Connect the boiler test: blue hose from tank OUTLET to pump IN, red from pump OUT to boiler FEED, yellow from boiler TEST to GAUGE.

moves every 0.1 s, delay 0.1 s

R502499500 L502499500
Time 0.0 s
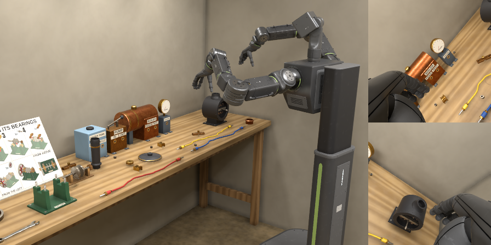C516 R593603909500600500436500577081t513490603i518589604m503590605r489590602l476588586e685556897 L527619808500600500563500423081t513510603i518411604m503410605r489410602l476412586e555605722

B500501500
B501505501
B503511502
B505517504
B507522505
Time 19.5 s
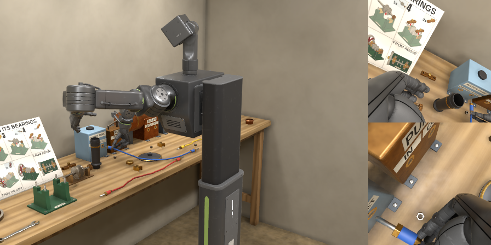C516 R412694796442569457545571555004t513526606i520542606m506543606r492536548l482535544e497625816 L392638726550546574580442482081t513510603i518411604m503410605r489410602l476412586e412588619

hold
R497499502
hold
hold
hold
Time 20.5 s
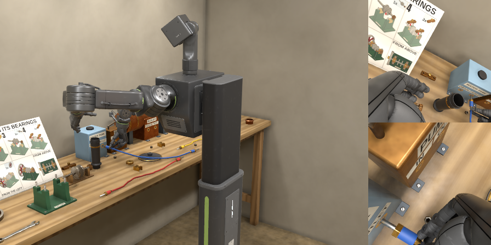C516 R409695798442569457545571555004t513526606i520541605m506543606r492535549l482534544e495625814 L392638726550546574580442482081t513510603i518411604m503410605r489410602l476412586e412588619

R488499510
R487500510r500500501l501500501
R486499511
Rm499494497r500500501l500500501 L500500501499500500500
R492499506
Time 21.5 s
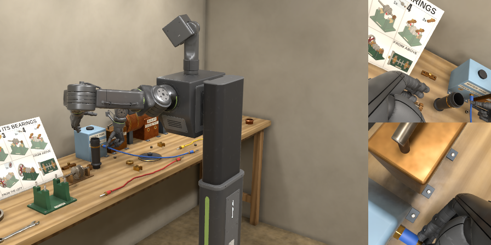C516 R404695801443570457545571554003t511525606i519539605m506541606r492535552l482534547e490626811 L393637726550547573580443482081t513510603i518411604m503410605r489410602l476412586e412587619

R502497501t502495499i503518502m500517500r500499502
R506494501t502487499i502527501m500524500r500499503l500500501
R512489503t502484499i502526500m499521500l500500501
R519482504500499501500t500489499i499516498m499513499l500500501
R524470505500497505500i499506499l500499502
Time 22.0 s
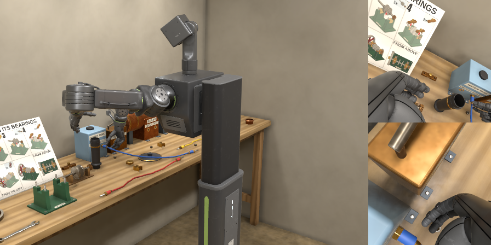C516 R406693802442569457545571554040t513512605i521565606m505564606r492534555l482534548e492625813 L392638726550547573580442483081t513510603i518411604m503410605r489410602l476412586e412588619

R526459505500494509500t500499500
R527450505500490515500e546480527
R528445505500487520500e554480526
R534448509499484524500e567483524
R542455515499483527500e578487519
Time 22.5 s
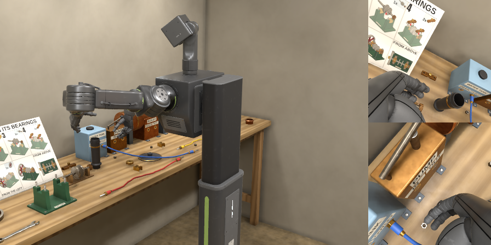C516 R416675804436559451525577559046t513510604i520568605m505568605r492534555l482533550e509618823 L392638726550546573580442482081t513510603i518411604m503410605r489410602l476412586e412588619

R552465525499482528500
R560473533499481529500
R565479538499481529500
R566482541500481529500
R565483542500482529500
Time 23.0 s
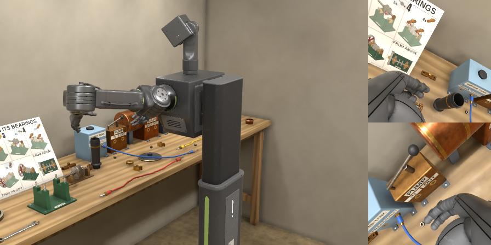C516 R438661814434532433479579558046t513510605i520568605m505568605r492534555l482533550e543614827 L393638726550547573580442482081t513510603i518411604m503410605r489410602l476412586e412588619

R562484542501484528500
R555484539501486526500
R546486533501488523500
R531489522500492516500
hold
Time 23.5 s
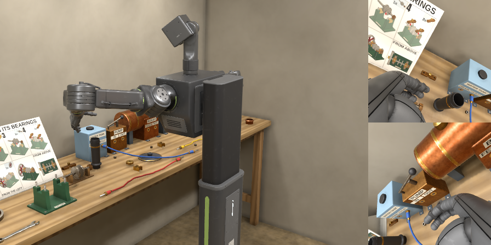C516 R461655828442511419442564550046t513510605i520568605m505568605r492534555l482533550e564612822 L393638726550547573580442482081t513510603i518411604m503410605r489410602l476412586e412588619

hold
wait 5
R500500499
hold
hold
hold
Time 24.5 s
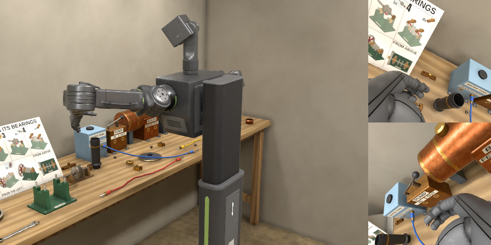C516 R463654830443508418438562549046t513510605i520568605m505568605r492534555l482533550e566611821 L393638726550547573580442482081t513510603i518411604m503410605r489410602l476412586e412588619

B499497499
B497489496
B493476491
R504500501500500501500 B490464486
B487454482
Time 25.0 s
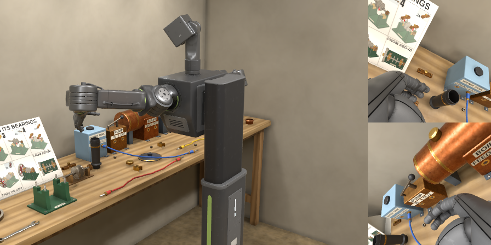C516 R470654834442509419439562550046t513510605i520568605m505568605r492534555l482533550e571611823 L397638732551546572579442481081t513510603i518411604m503410605r489410602l476412586e415588624

L505498503 B485446480
B483442478
B483441477
B483443477
B484446479
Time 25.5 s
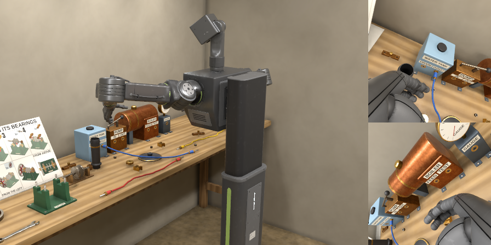C516 R507654857435508424443561555046t513510605i520568605m505568605r492534555l482533550e604611836 L427638761557547568578442475081t513510603i518411604m503410605r489410602l476412586e433588649

B486453482
B490463486
R498499498 B493474490
B496487495
hold
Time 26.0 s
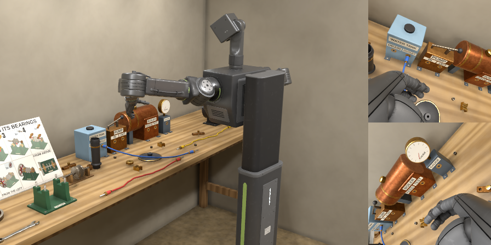C516 R533654870431508428446561558046t513510605i520568605m505568605r492534555l482533550e631611845 L448637779560547565576443471081t513510603i518411604m503410605r489410602l476412586e449588669

hold
hold
hold
hold
hold
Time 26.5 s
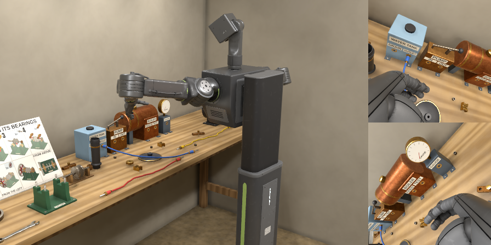C516 R532654870431508428446561558046t513510605i520568605m505568605r492534555l482533550e632612845 L447638778560547565576442471081t513510603i518411604m503410605r489410602l476412586e450588670

hold
hold
hold
Lr500502500
Li501500500m501500500r500521501l501508504
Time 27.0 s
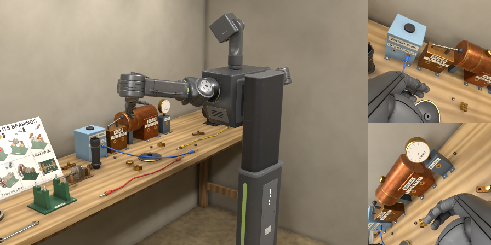C516 R532654870431508428446561558046t513510605i520568605m505568605r492534555l482533550e632612846 L447638778560547565576442471081t513510603i518411604m503410605r489410602l476412586e450588670

Li502500500r501546487l503534504
Lm502500500r502550465l506552486
Lr502533455l505544464
Ll503521463
hold
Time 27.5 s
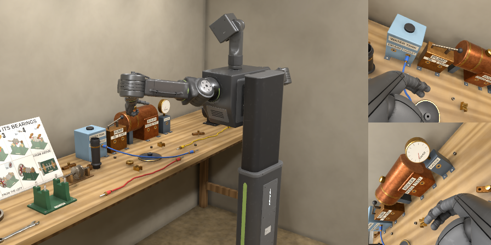C516 R532654870431508428446561558046t513510605i520568605m505568605r492534555l482533550e632612846 L447638778560547565576442471081t513510603i520411604m505410605r491466564l482468565e450588670

Lr500500496l500500494
Ll501500498
L499500497r500500499l501500498
L496501494500498500500r500500499
L492503489500496500500l500500499
L488505484500494500500e507508486
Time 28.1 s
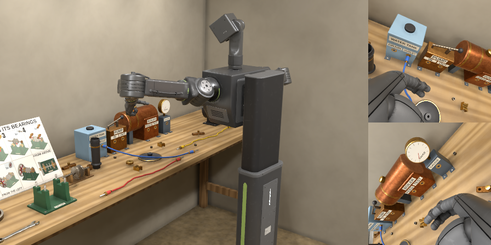C516 R532654870431508428446561558046t513510605i520568605m505568605r492534555l482533550e632612846 L446638778560547565576442471081t513511603i520411604m505410605r492466556l483468551e450588669

L485509479499492499500e509511483
L483512476499490498500l500499499e510518482
L484517474500489497500e513526480
L487522476501489495500e513535481
L493527481501490494500e513541483
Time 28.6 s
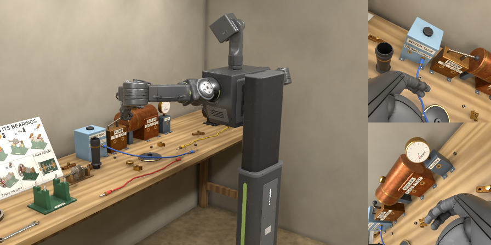C516 R533654870431508428446561558046t513510605i520568605m505568605r492534555l482533550e632611846 L440642770553546571578441480081t513511603i520411604m505410605r492466555l482467550e454595662

L501531490502492492500e511549490
L510534501502495491500e508556498
L522534517503499490500e504561510
L535534533503504490500e499565524
L548529550504509491500e494565539
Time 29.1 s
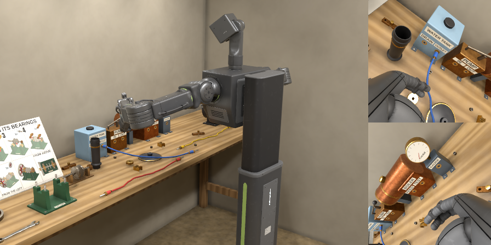C516 R532654870431508428446561558046t513510605i520568605m505568605r492534555l482533550e632612846 L440654767550538578573433486081t513511603i520411604m505410605r492466555l482467550e458615658

L561522564503515493500e488560554
L574512573503520497500e483549568
L584504576501525502500e480537581
L592497573500528508500e479522590
L596493566499531514500e479506597
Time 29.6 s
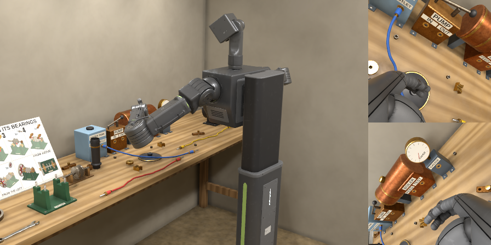C516 R532654870431508428446561558046t513510605i520568605m505568605r492534555l482533550e632612846 L465663792568530567562428470081t513511603i520411604m505410605r492466555l482467550e454639680

L596492555498532520500e481489600
L590494543498531526500e485474599
L579499530498530531500e490460595
L565505519498527535500e496450588
L548510510498525538500e502443579
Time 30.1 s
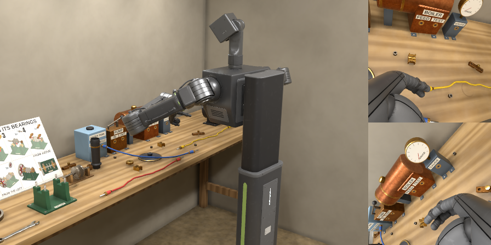C516 R533654870431508428446561558046t513510605i520568605m505568605r492534555l482533550e632611846 L504661813578552533561444444081t513511603i520411604m505410605r492466555l482467550e447635719

L531513504499522540500e508439569
L515514501500519540500e513439559
L502514500501515538500e516439550
L491512500501512535500e520445542
L485508500501510531500e519451532
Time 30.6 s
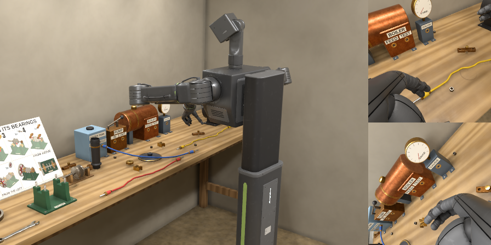C516 R533654870431508428446561558046t513510605i520568605m505568605r492534555l482533550e632611845 L516668816546588513563478425081t513511603i520411604m505410605r492466555l482467550e450612747

L482505500501508527500e517458524
L483502500501506522500e515467518
L486501500501504516500e511477512
L491500499501502510500e508486508
hold
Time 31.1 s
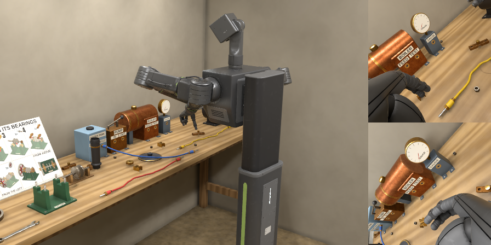C516 R533654870431508428446561558046t513510605i520568605m505568605r492534555l482533550e632611845 L509671816513598512557502418081t513511603i520411604m505410605r492466555l482467550e457595757

hold
hold
L500499499
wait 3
L500499498
L499499497
hold
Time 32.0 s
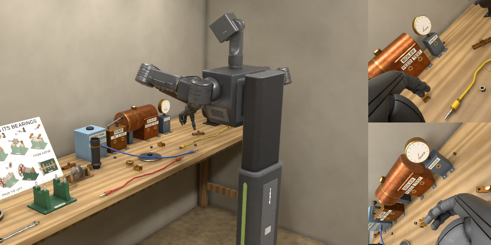C516 R533654870431508428446561558046t513510605i520568605m505568605r492534555l482533550e632611846 L507671816509599512557505418081t513511603i520411604m505410605r492466555l482467550e458594758

hold
L499500498
hold
hold
L500504499t500499500i500503501m500501500
L500511499t500494501i500509501m500507500
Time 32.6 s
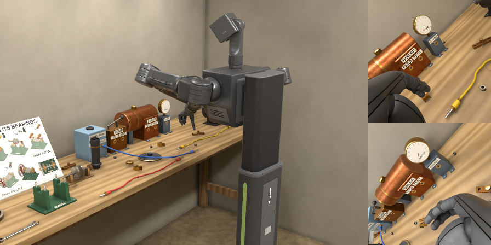C516 R533654870431508428446561558046t513510605i520568605m505568605r492534555l482533550e632611846 L507671816509599512557505418081t513511603i520411604m505410605r492466555l482467550e458594758

L500521499500501500500t500489501i500514501m500512500
L500530499t500485501i500512500m500512500
Re499500501 L500538498t500487500i500511500m500512500e505528506
L500543498t500494500i500504500m500510500e505538504
L501542498t500494500i500504500m500505500e502542499
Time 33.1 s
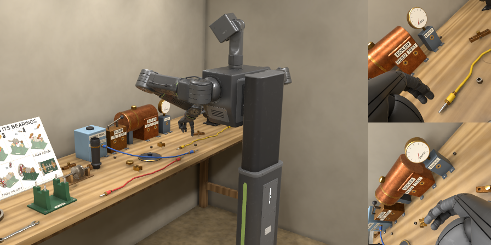C516 R533654870431508428446561558046t513510605i520568605m505568605r492534555l482533550e632611846 L507682816509599512556505417054t513494605i520429606m505426605r492466555l482467550e458601759

L500536498t500495500i500501500m500501500
L500524498t500484498i500507499m500505499r500500498l500500499
Lt500497500i500502500m500502500r500499500l500501500
Lt500503500i501500500r500500501l500500501
Li500498500r500500501l500500501
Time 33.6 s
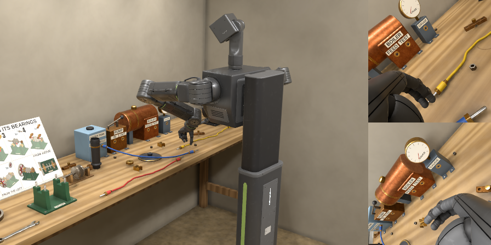C516 R533654870431508428446561558046t513510605i520568605m505568605r492534555l482533550e632611846 L507693816509599512556505417039t513484604i520433605m505432605r492466555l482468550e459613759

hold
hold
L500505499t500494500i500505500m500505500
L500512498500499500500t500494500e501515497
L500519498i500505500m500505500e501527493
L500523498500498500500t500496500i500505500m500505500e501535489
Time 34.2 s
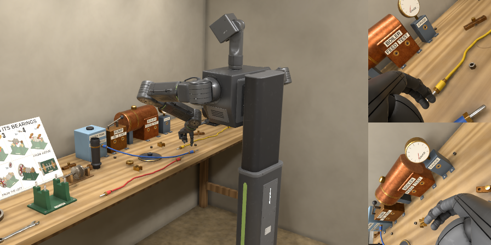C516 R533654870431508428446561558046t513510605i520568605m505568605r492534555l482533550e632611846 L507695816509599512556505417038t513486604i520435605m505435605r492466556l482467551e459615758

L500525498501498501500t500496500i500505500m500505500e503537488
L500525498501498500500i500504500m500505500e505532491
L500521498t500496500i500504500m500505500e505525493
L500516499500499500500t500496500i500504500m500505500e504519494
L500509499t500496500i500504500m500505500
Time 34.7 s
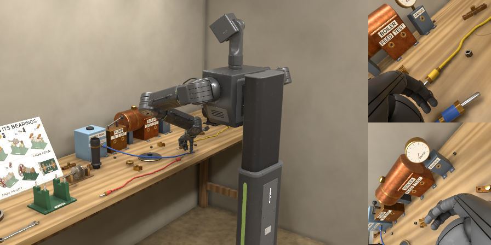C516 R533654870431508428446561558046t513510605i520568605m505568605r492534555l482533550e632611846 L507705816508599512558505419026t513481604i520442605m505443605r492466556l482467551e460628754

Lt500496500i500504500m500505500
Lt500496500i500505500m500505500
L500500498t500496500i500505500m500505500
Lt500496500i500505500m500505500
Lt500496500i500505500m500505500
